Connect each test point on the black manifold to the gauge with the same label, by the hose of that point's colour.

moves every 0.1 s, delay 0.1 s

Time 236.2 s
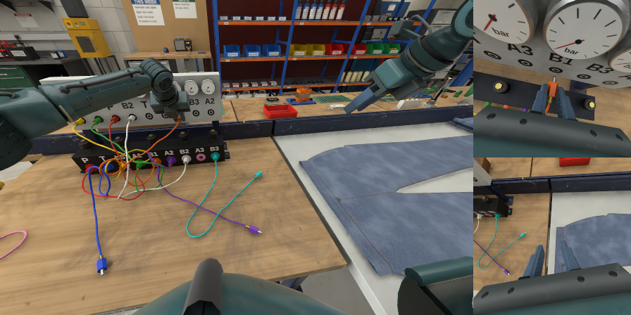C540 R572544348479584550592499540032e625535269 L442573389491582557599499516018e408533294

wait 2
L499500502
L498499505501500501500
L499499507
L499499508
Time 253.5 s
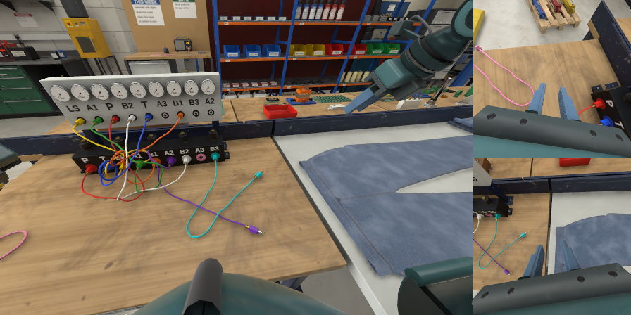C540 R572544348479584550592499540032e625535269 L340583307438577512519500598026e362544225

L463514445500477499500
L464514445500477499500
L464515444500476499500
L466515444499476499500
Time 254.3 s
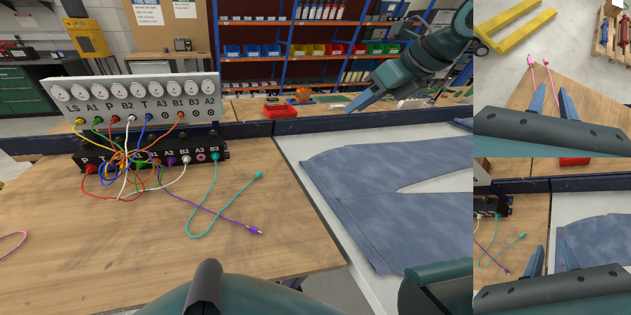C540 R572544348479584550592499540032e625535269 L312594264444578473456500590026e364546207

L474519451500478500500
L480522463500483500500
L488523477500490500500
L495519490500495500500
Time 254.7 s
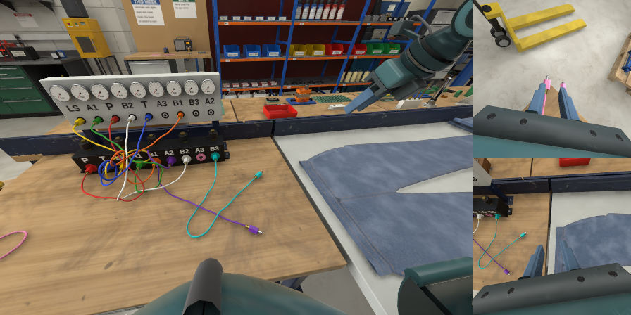C540 R572544348479584550592499540032e625535269 L302602243456579457430500572026e365546204

L499513497
hold
hold
hold
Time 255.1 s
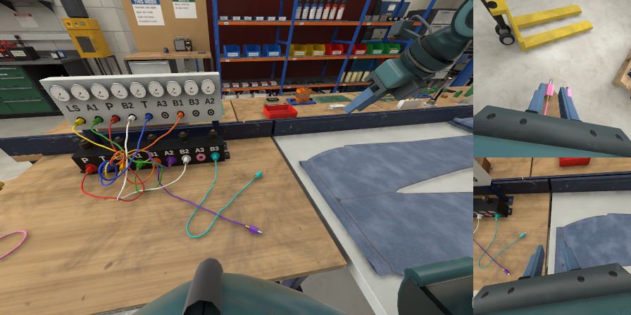C540 R572544348479584550592499540032e625535269 L301607241458579455427500569026e365546205

L500500500
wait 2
L500505499
L499510497
L499516497
L499520497
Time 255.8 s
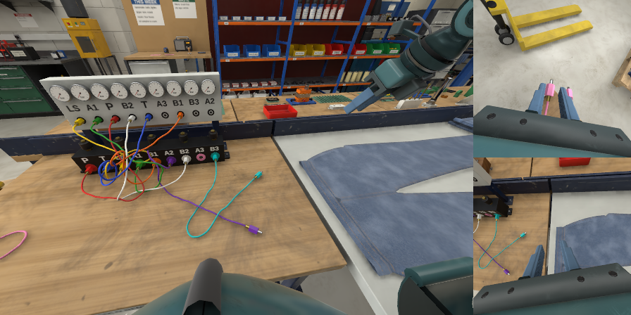C540 R572544348479584550592499540032e625535269 L300610240457579455427500569026e365546205

L500518499
L500512499
L500505500
hold
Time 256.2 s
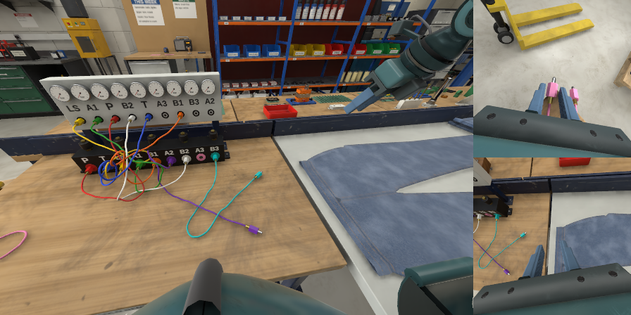C540 R572544348479584550592499540032e625535269 L300616239457579455427500569026e364546207

hold
L500501500500500499474
hold
hold
hold
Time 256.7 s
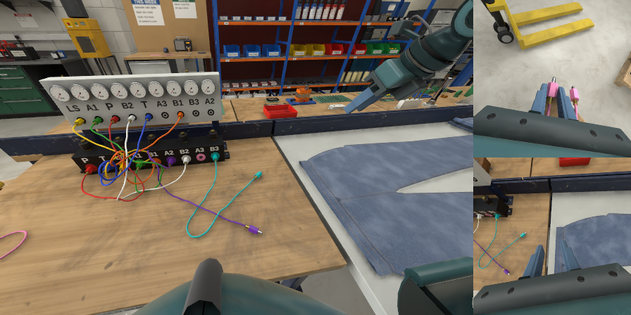C540 R572544348479584550592499540032e625535269 L300616239458579455427500569019e364546207

hold
hold
L501496499
L501489500500501500500
L502479502
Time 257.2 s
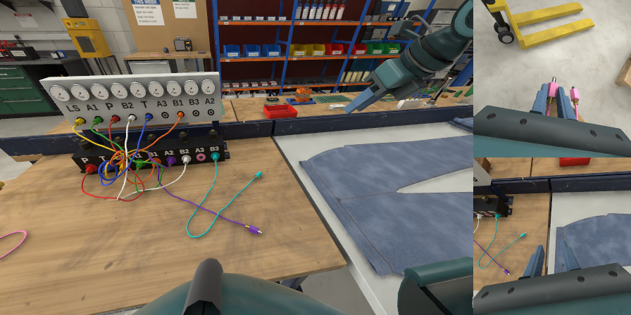C540 R572544348479584550592499540032e625535269 L300615239458579455427500569018e364546207

L505474504500503500500
L516474512500507499500e505502486
L529478519501512499500e505503485
L542483528501516499500e505503485
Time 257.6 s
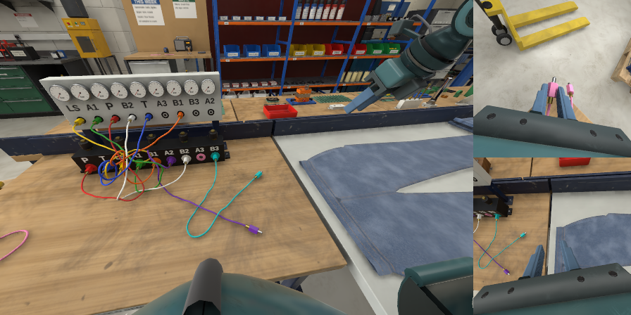C540 R572544348479584550592499540032e625535269 L305605243455580459433500574018e366545202

L550487533501520499500
L554489536501522499500
L555490536500522498500
L555491535500521497500
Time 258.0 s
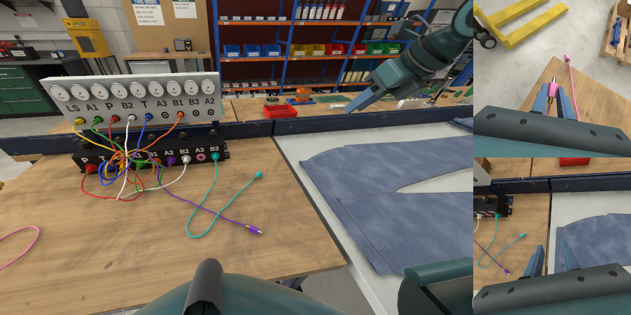C540 R572544348479584550592499540032e625535269 L325600256446581475457499590018e367546197

L556492535501521497500
L558495533501522497500
L559497532500522497500
L560500531499522496500
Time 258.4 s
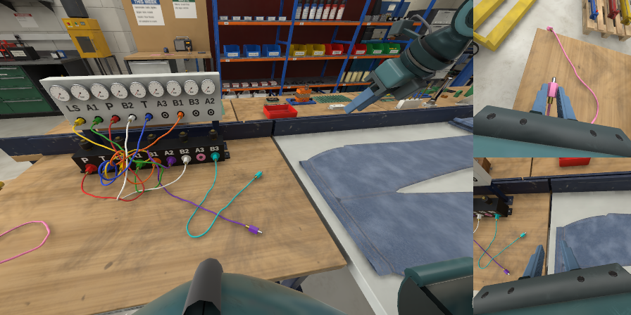C540 R572544348479584550592499540032e625535270 L348597271444583492486500599018e366546200

L561500531499522496500
L561501530500522496500
L560501530500521496500
L560501529499521496500
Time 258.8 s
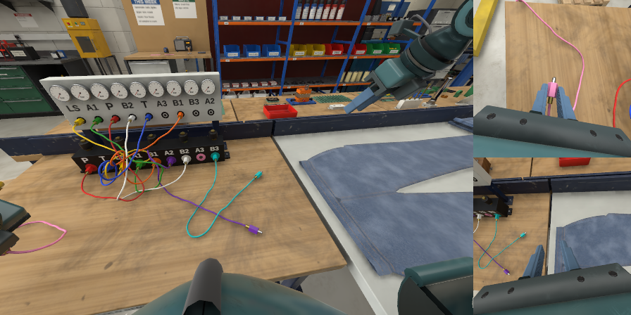C540 R572544348479584550592499540032e625535269 L374597284449585509518500598018e363545212

Re500500499 L561500528499522496500e499496551
L562500526499522496500
L562500524499522497500
L563502522498522497500
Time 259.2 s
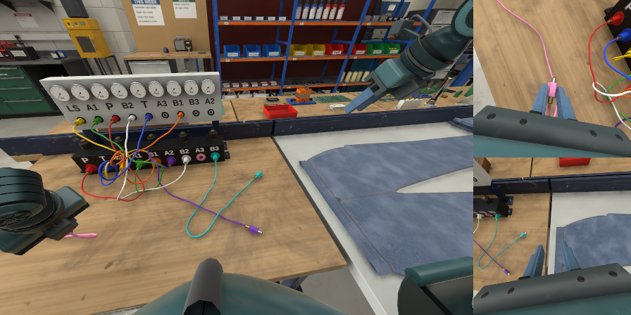C540 R572544348479584550592499540032e625535269 L399597295458588522547500588018e363544233

L563501522498522497500e518496559
L564501523498521497500e523495559
L562501523499521498500e530496557
L559502527500521499500e531499551
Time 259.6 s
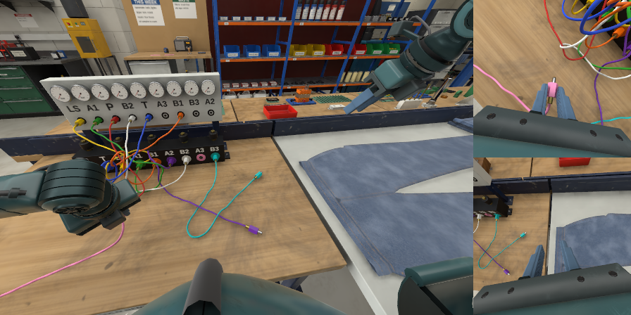C540 R572544348479584550592499540032e625535269 L426597305469590531572501569018e371543259

L555502532501521499500e532500544
L552503537501521499500e533500538
L547503541502520500500
L539505544505520501500
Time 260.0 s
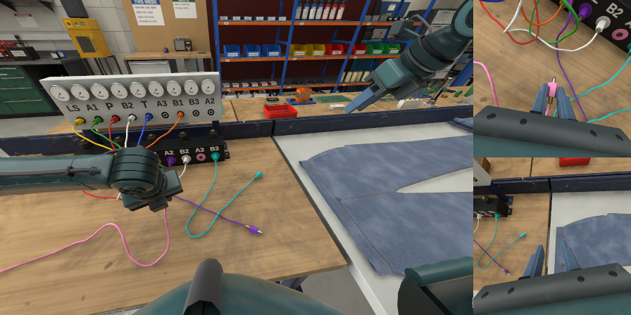C540 R572544348479584550592499540032e625535269 L448598319480590539589500545018e384542278

L532505547507519502500
L524507549508516502500
L517508550508513502500e514505512
L508510549508509502500e512504509
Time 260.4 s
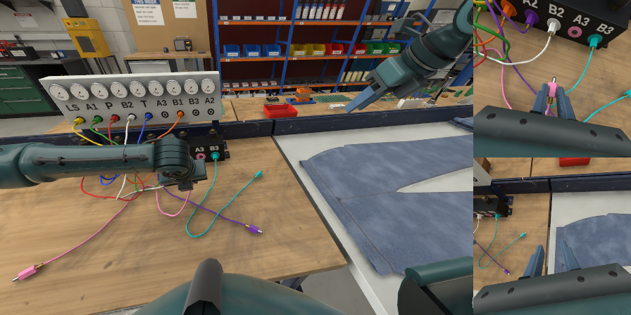C540 R572544348479584550592499540032e625535270 L461601338489586550598500521018e395544287

Re500499500 L502511548508505501500e511506507
L497513545507502501500
L495512542506501501500
L494512537
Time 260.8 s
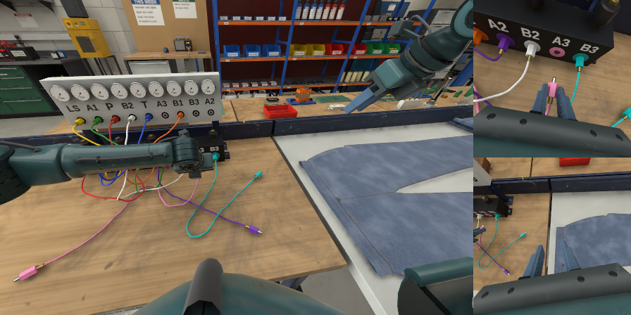C540 R572544348479584550592499540032e625535269 L463606357492580559599500514018e401547291

L494511531501499500500
L494508521
L496505511
L497502505
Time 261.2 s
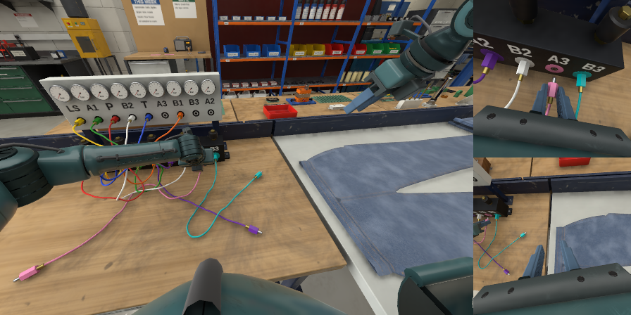C540 R572545348479584550592499540032e625535269 L461610368491579560599500515018e405551293

hold
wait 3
L499499502501500500500
L499499504
L498500506e503497502
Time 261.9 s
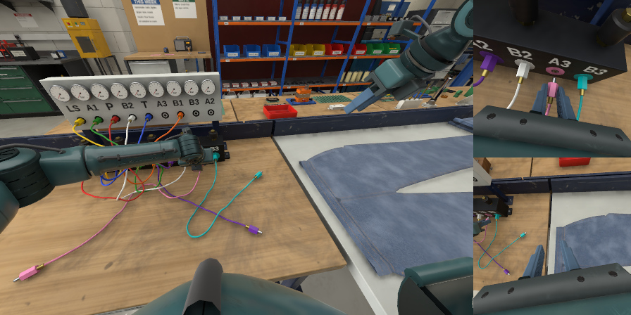C540 R572544348479584550592499540032e625535269 L461610369491579561599500515018e405551293

L498500508
L498499510
L499500510
L498500510501500500500
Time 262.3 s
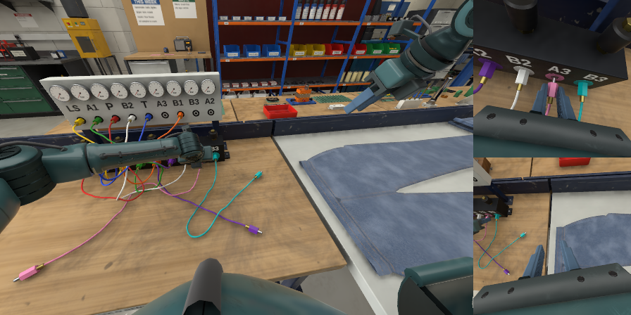C540 R572544348479584550592499540032e625535269 L460610372491579561599500514018e406550294

L498501512502500500500
L497501515503500500500
L497502516
L497502518503500501500
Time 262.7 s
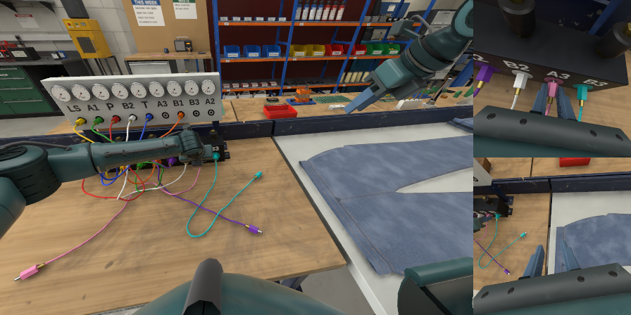C539 R572544348479584550592499540032e625535270 L460611374491579561599500515018e408551295

L497503518
L497502515
hold
hold
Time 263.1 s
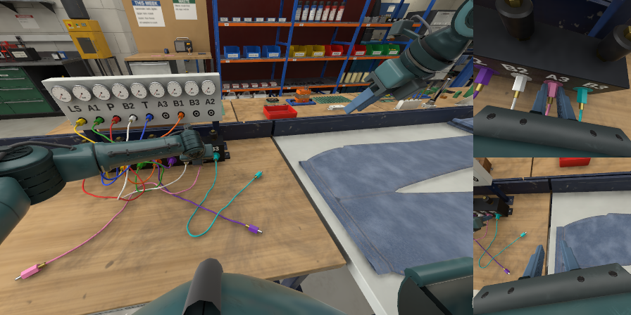C539 R572544348479584550592499540032e625535270 L460611376490579561599501515018e409551296

L498502511
L498501506502501499500
L499500501501501499500
L500500497
L500499497
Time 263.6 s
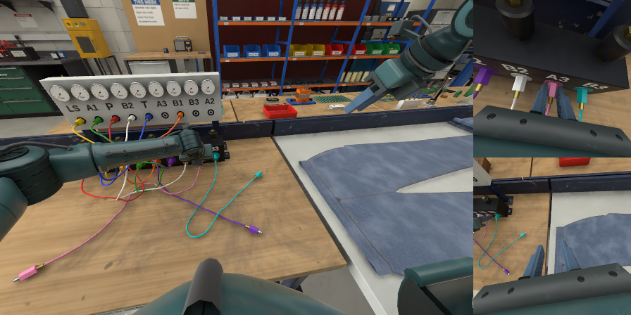C540 R572544348479584550592499540032e625535269 L459610375491579561599500515018e408551294

L500499497500501500500
hold
hold
L500499497499500500514
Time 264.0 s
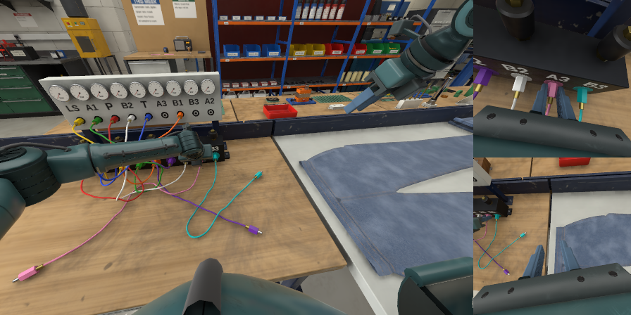C540 R572544348479584550592499540032e625535269 L459610374491578562599500514018e407551294

hold
hold
hold
L500501500
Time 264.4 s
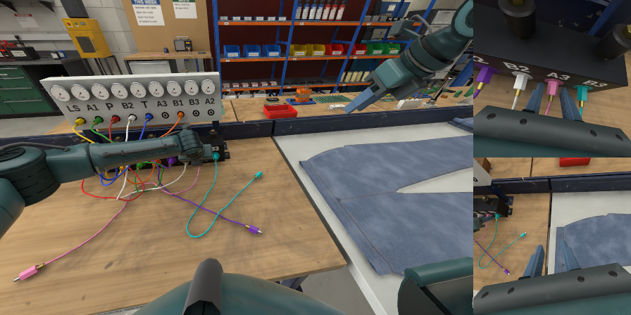C540 R572544348479584550592499540032e625535269 L460610374492579561599499514032e407551294

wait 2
L500496496500500500494
L501490492e495491498
L502481487e494487498
L503476482500500501500e491486496
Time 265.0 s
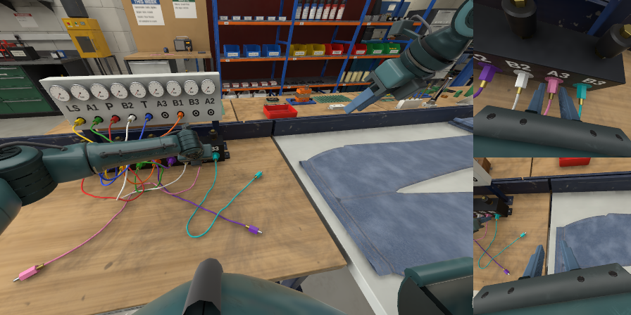C540 R572544348479584550592499540032e625535269 L460609372491579561599500514026e406550294

L503471478e490484496
L503468478e491483495
L503466479e492482495
L501467480500499500500e492480494
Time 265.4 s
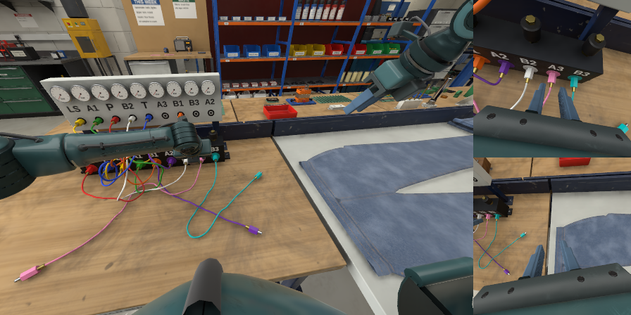C540 R572545348479584550592499540032e625536269 L461596363491579561599500514026e401542291

L495466481500496500500e491481493
L485466480500491500500e491482492
L470469477499484500500e486483488
L458473474499477500500e482486485
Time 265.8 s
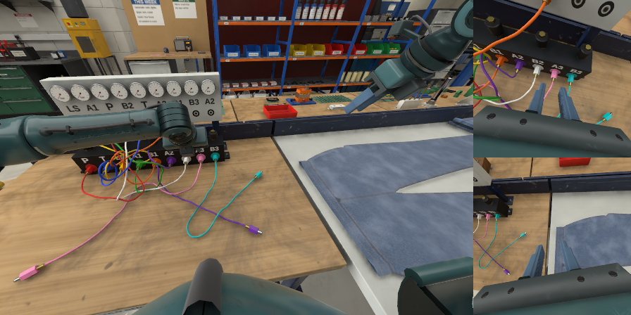C540 R572544348479584550592499540032e625535269 L459583356488578561598500520026e398536289

L450476471499472500500e481487483
L446478468499470500500e480488481
L446481465499469500500e479489479
L446485462499469500500e480482475
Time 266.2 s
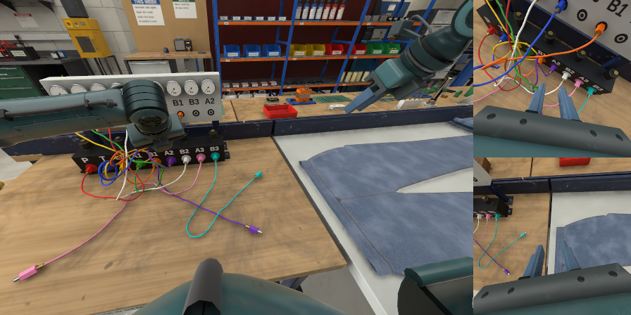C540 R572544348479584550592499540032e625535269 L440572344467579552584500554026e390530282

L446492460499468500500e482472470
L447498457499467499500e485468467
L450506455499466499500e486472467
L452513455499466499500
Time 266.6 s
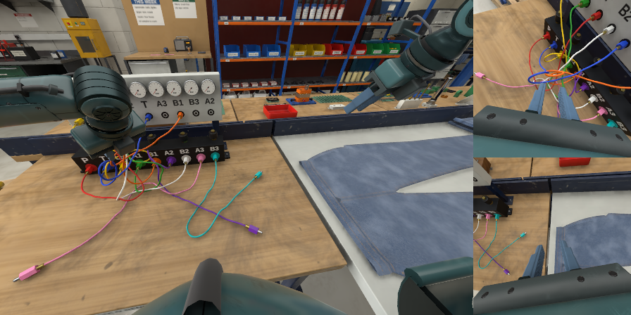C540 R572544348479584550592499540032e625535269 L418567327448579532553500585026e382520270

L456521456499467499500
L458528456499468500500
L462533456500469500500
L464535455500469499500
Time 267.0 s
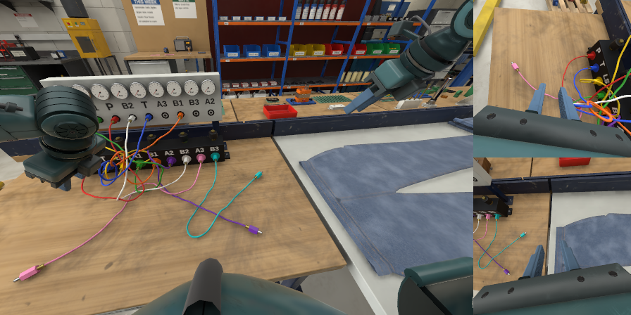C540 R572545348479584550592499540032e625535269 L399575309440580505509500600026e374522258

L466535455500469499500
L468535457500469499500
L472537459499470499500
L476537463499472499500e492518474
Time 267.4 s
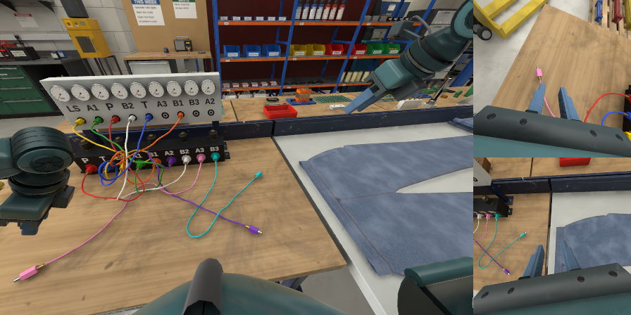C540 R572545348479584550592499540032e625535269 L385590290445581479465500594026e367533246

L483535473500479500500e495512482
L490530484501487500500
L495522492500494500500
L499513498
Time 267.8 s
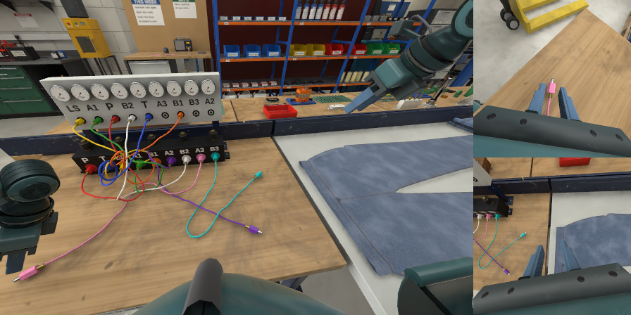C540 R572544348479584550592499540032e625535269 L377605277454581462437500577026e364540237

hold
L500501501
hold
hold
hold
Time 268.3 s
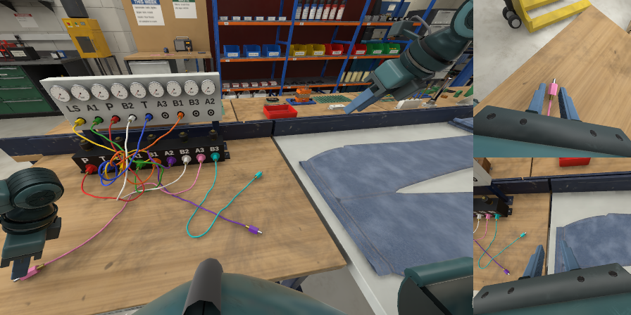C540 R572545348479584550592499540032e625535269 L377608277454581462436500577026e364540238

L499502500
L497506500
L496511500
L495514500501501499500
L496516500
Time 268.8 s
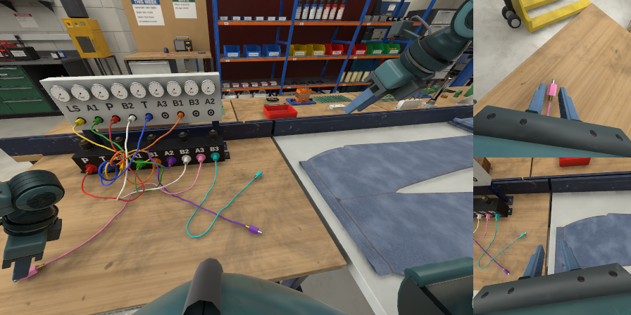C540 R572545348479584550592499540032e625535269 L376610277454581462436500577026e364540238

L498516500
L500512500
L500507500
L500503500e500505500
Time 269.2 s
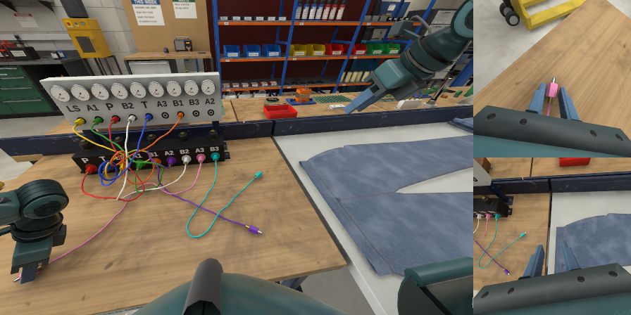C540 R572545348479584550592499540032e625535269 L375616277455581463437500578026e364542238

hold
hold
L500501500500500500474
hold
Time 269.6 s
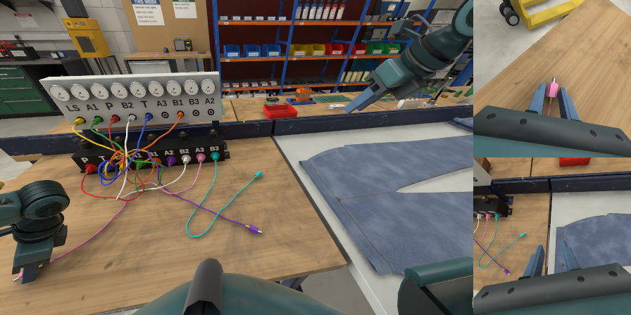C540 R572544348479584550592499540032e625535270 L375616277455581463437500578025e364542238

hold
hold
hold
hold
L500496501
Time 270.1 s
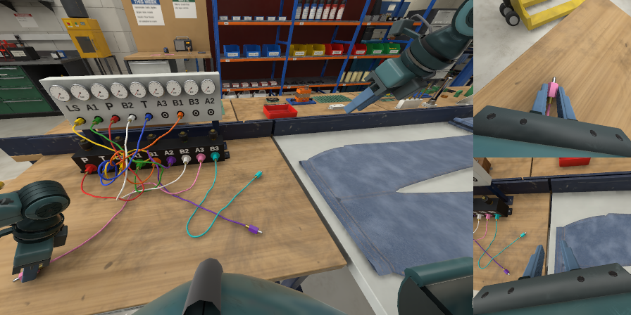C540 R572544348479584550592499540032e625535270 L375616277455581463437500578018e364542238

L499490500
L497482496500502500500
L493478490500504500500
L484481481501508500500
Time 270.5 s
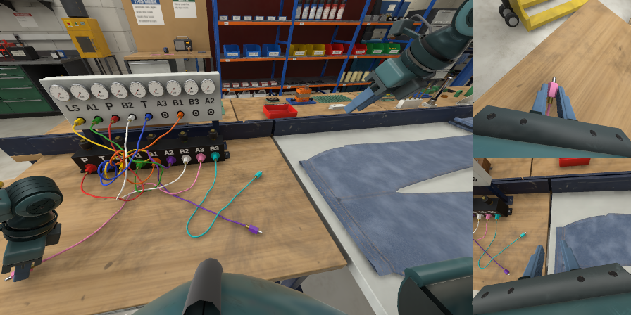C540 R572544348479584550592499540032e625535269 L374611276454581464438500579018e363542236

L476487472500512501500
L475492469500516501500
L481492474500518501500
L497489489500518501500
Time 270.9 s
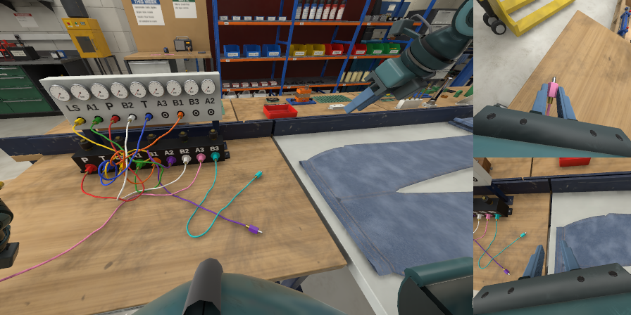C540 R572544348479584550592499540032e625535270 L365606265448581474454500589018e363547215

L514486505500517500500
L529484519499517500500
L538483527499517500500
L543482531500517500500
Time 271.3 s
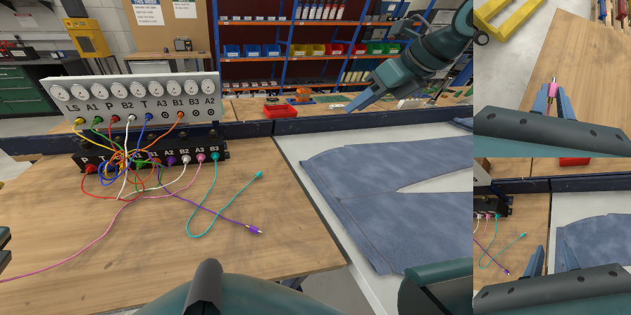C540 R572544348479584550592499540032e625535270 L374599270443581489481500598018e363547215

L543482530500516500500
L543482530500516500500
L543482530500516499500e508474554
L543482530500517499500e512475552
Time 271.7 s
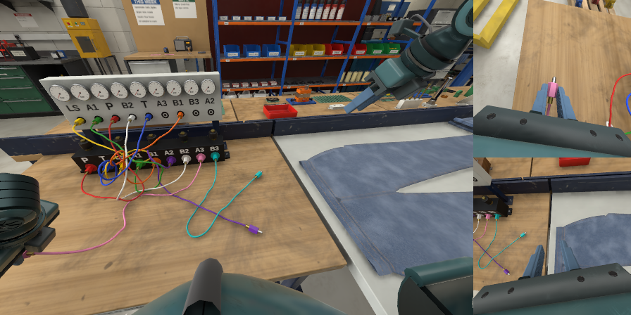C540 R572544348479584550592499540032e625535270 L390592282442581501502500600018e363541232

L543482530500517500500e518475552
L544483530500516500500e523470550
L544482530500516500500e528462544
L544482529499516499500e531460536
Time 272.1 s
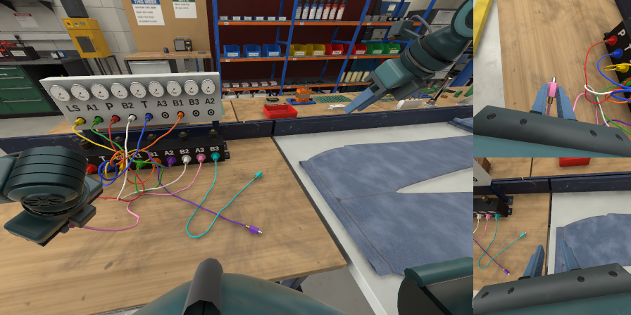C540 R572544348479584550592499540032e625535269 L409585294444581515525500597018e370529254

L543482529500517499500e532467531
L544482529500517500500e532476530
L543482530500516500500e530483527
L538483535500517500500e526489522
